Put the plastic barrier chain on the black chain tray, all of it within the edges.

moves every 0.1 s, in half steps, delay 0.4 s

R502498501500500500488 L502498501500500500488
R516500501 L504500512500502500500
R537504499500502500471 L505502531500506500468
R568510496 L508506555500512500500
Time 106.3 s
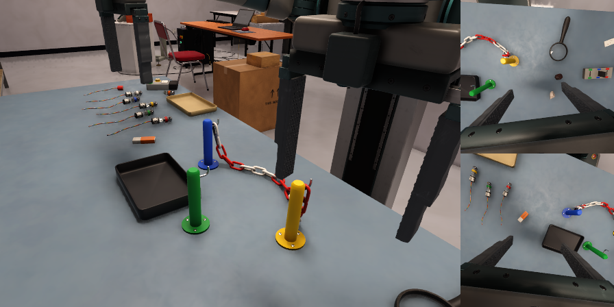C528 R444547416500600500569500428128e454491500 L529552312500600500570500428128e613494323

R597516494500504500477 L511510576500516500476
R615522492500504500500 L513516590500518500500
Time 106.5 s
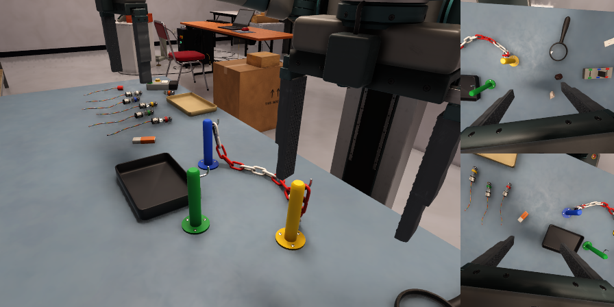C528 R445547416500600500569500428116e454491500 L529552312500600500570500428116e613495323

R625526492500504500486 L513520597500520500486
R626532490500504500500 L512524598502522501500
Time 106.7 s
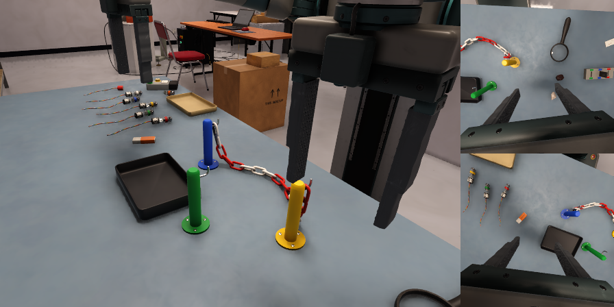C528 R450548416500600500569500427094e454491500 L529553316500600500568500426094e614495322

R626538490500504497500e505506462 L512528598502522501500e493510500
R616546491500504497500 L512534591503520500500
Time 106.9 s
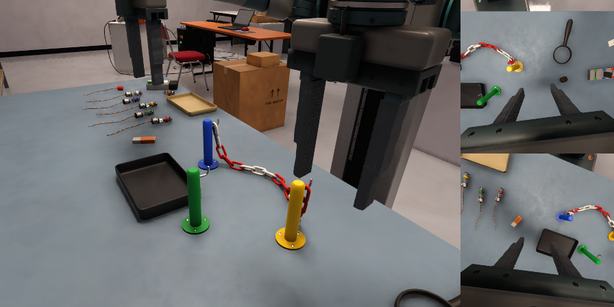C528 R459550415500600500568501427071e454492500 L530554324500600499563499423070e615496322

R602554493500504497500 L512538581501518498500
R578554496 L508540562501516498500
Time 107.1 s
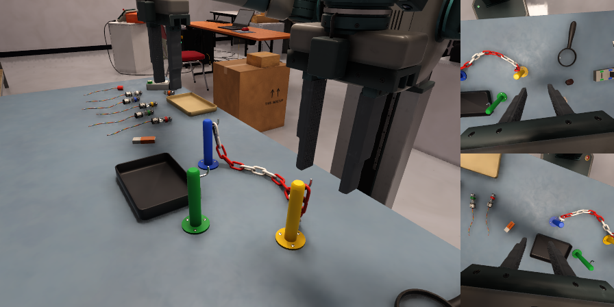C528 R470553414499600500567501426057e454492498 L531556332500600499558499419056e615497322

R548550497 L505536538500512500500
R526534498500502500500 L503526519502508501500
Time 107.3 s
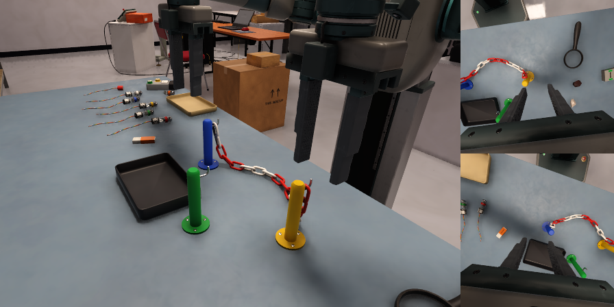C528 R481556414499600500566501425057e455493494 L532559341500600499553500415056e615497322

R512518501500502500500
hold
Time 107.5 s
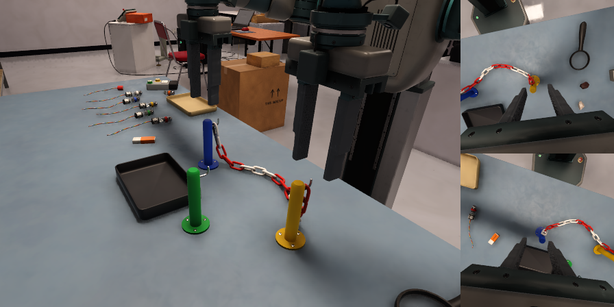C528 R489562413499600500565500424057e455495491 L533563347500600499548499412056e614499322

hold
hold
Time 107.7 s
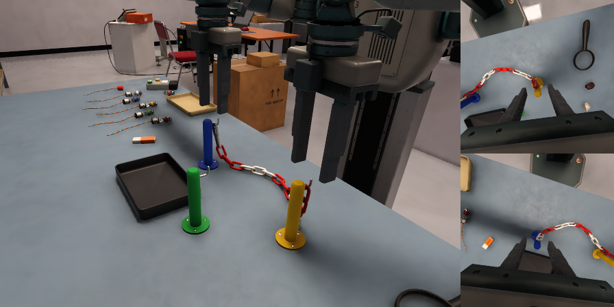C528 R491566413500600500565500424057e455497489 L533566349500600499546499411056e613501322

hold
hold
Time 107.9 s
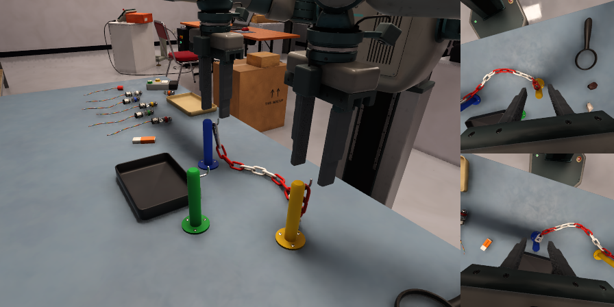C528 R492566413499600500565501424057e455497489 L533567349500600500545500411056e614501322

hold
L502496504
R500496503
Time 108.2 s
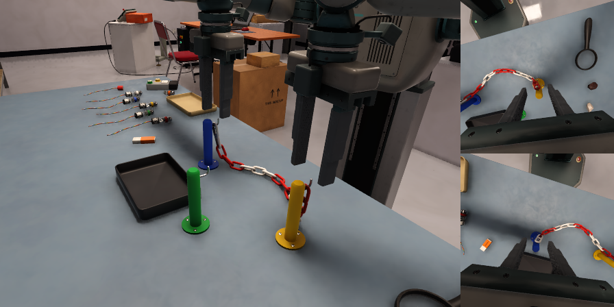C528 R492566413500600500565500424057e455497489 L533567349500600500545500411056e614501322

hold
L502498501
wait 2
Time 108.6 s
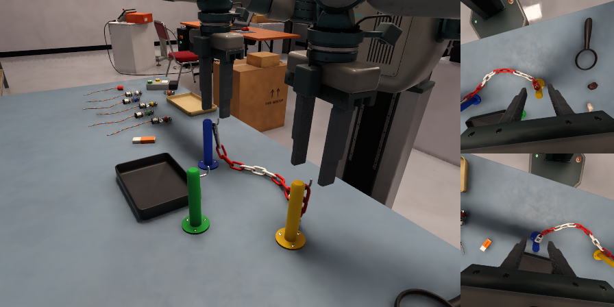C528 R492566413500600500565500424057e455497489 L533566349500600500545500411056e614501322

R504522498500514500500 L502520501500490500500
R508546496498528499492 L502544501500482500492
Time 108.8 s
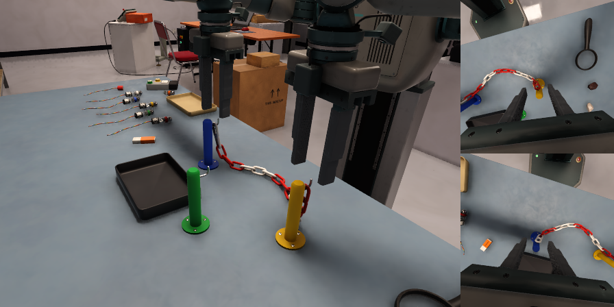C528 R492566413500600500565500424057e455497489 L533566349500600500545500411056e614501322

R508562496500526497500 L502560501500484500500
R504560498500514500492 L500560500500490500490
R503546500500504500500 L500546500
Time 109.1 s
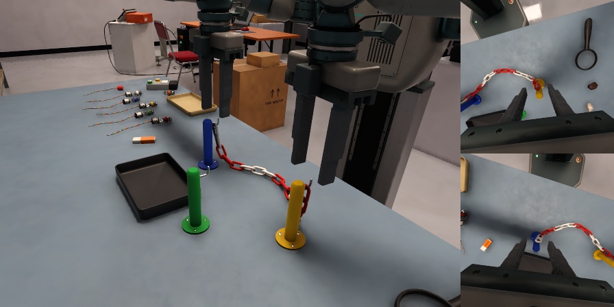C528 R492567413500600500563500422057e455497489 L533567349500600500546500411056e614501322

R502530501 L502532501
R500516503 L502514501
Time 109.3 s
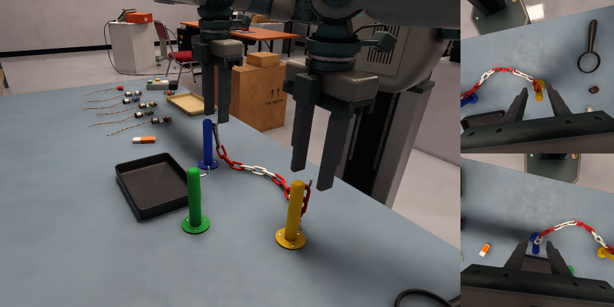C528 R492573412500600500555500417049e455501489 L533573349500600500552500414048e613505322

hold
R502500501 L502500501
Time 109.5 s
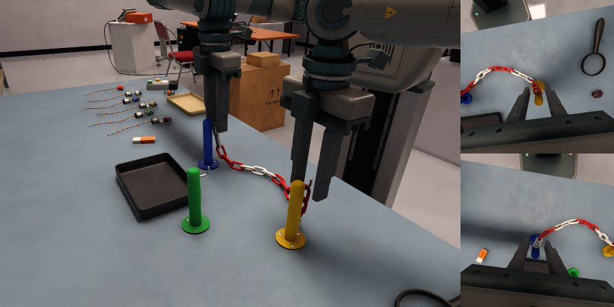C528 R493577412500600500554500416041e455502488 L533576349500600500553500415040e613506321

R502498501500500500476 L502500501500500500476
Re501492498
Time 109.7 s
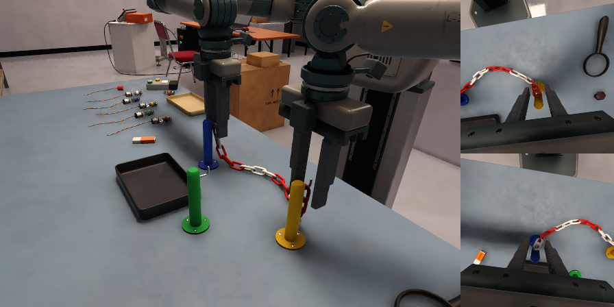C528 R493579412500600500554500416041e454505488 L533579349500600500553500415040e613508321

R502498501 Le493492503
R502498501500500500493 L502498501500500500493
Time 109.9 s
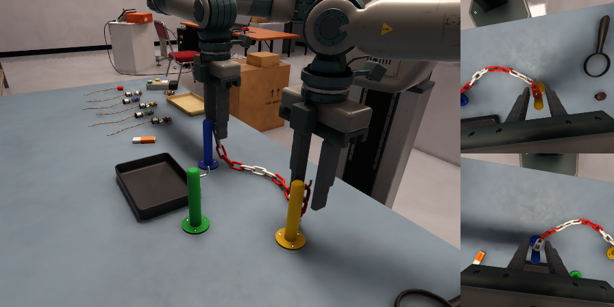C528 R492580412500600500554500416041e454505488 L533580349500600500553500415040e613509321

R502496501 L502496501
R502488501 L503488502
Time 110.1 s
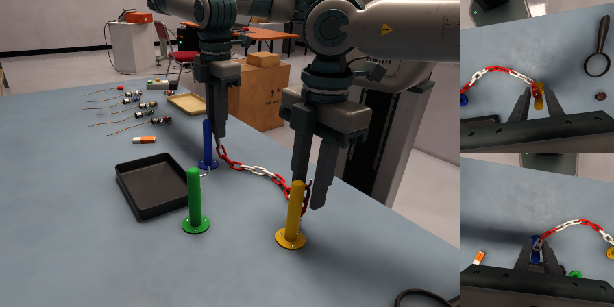C528 R492580412500600500554500416020e454505488 L533580349500600500553500415020e613509321

R503478502 L505478503
R508474506 L508474506
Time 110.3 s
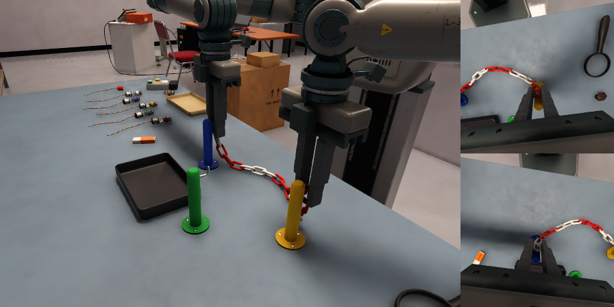C528 R493580412500600500554500416020e455504488 L533580349500600500553500415020e613508321

R515476510 L515476510
R524482514 L523482516
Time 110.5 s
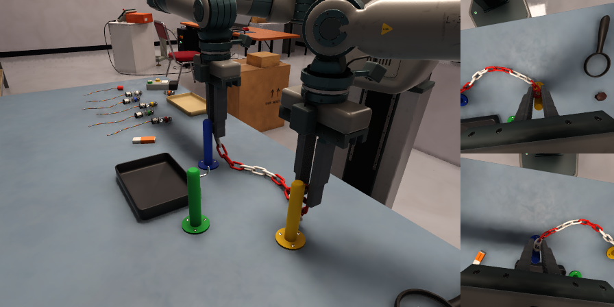C528 R492579412501600500554500416020e455503488 L533579349500600500553500415020e613507321

R532486520 L532484520
R542478527 L543476525
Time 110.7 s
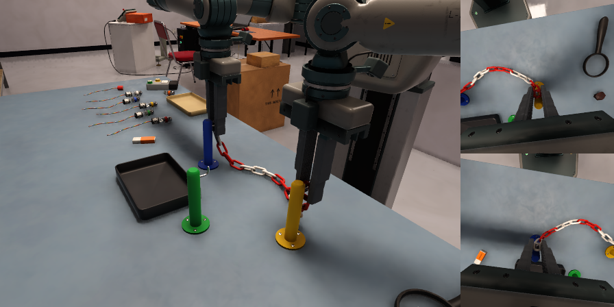C528 R493577412500600500554500416020e455502488 L533577349500600500553500415020e614506321

R549462532 L550462530
R547440530 L547440530
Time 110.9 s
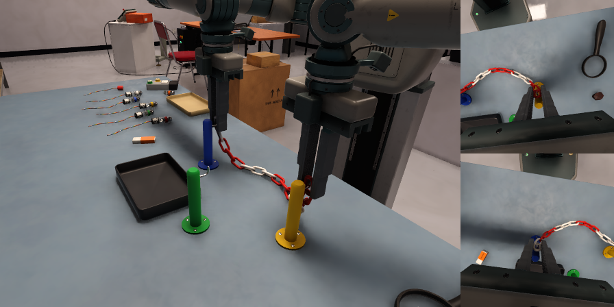C528 R495575414500600500554500416020e455501488 L535575351500600500553500415020e615505321

R541422526 L541422526
R527404517 L527404517
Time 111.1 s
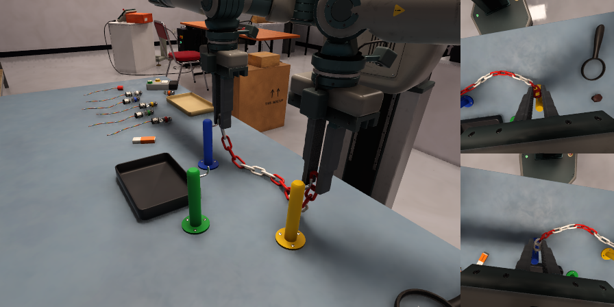C528 R498574416500600500553500416020e455500489 L538574352500600500553500415020e617504321

R515394510e509438504 L515394510
R508400506e510438507 L507400505
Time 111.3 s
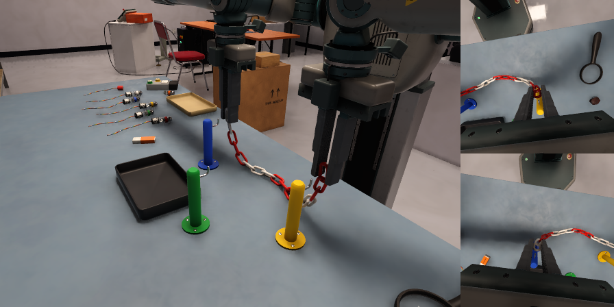C528 R502570418500600500553500416020e455498489 L543570355499600500553500415020e620502320

R505416503e509450504 L502416504
R503450502 L502450501
